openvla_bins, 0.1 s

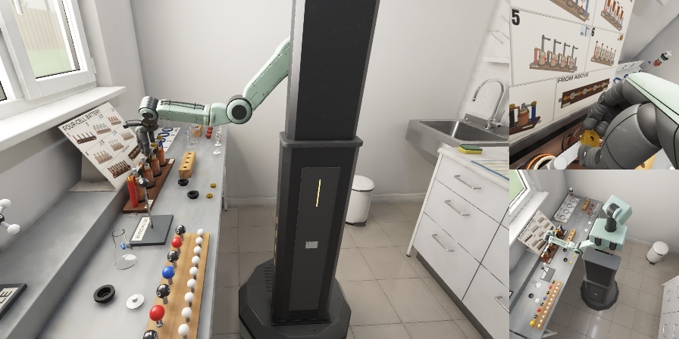R -493 -82 1221, -4 88 47, -53 -42 74, 24, tips 22 36 147, 31 76 149, 8 82 150, -14 51 67. Base. Camera 627, 1 -90 -44

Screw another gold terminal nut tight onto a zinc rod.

129 129 129 127 109 117 53 129 131 127 128 126 128 128 126 127 128 129 126 128 128 128
